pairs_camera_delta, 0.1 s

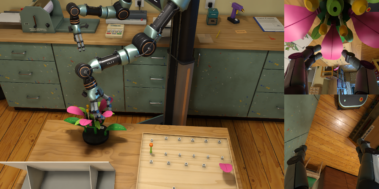R -420 -333 1810, 0 78 62, 44 56 -70, 126, tips 0 -75 146, 12 74 147, -12 74 147. L -179 90 1340, 38 85 37, 49 -52 69, 51, tips 0 35 145, 12 -34 147, -12 -33 147. Base. Camera 1111, 0 -78 -62

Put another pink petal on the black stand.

R: position x=+0 y=+0 z=+0 rotation rx=+0.1 ry=+0.0 rz=+0.0 | L: position x=+0 y=+0 z=+0 grip=+5 thumb thumb_x=+0 thumb_y=+3 thumb_z=+0 index index_x=+0 index_y=-3 index_z=+0 middle middle_x=+0 middle_y=-4 middle_z=+0 | base forward=+0 left=+0 turn_left=+0.0
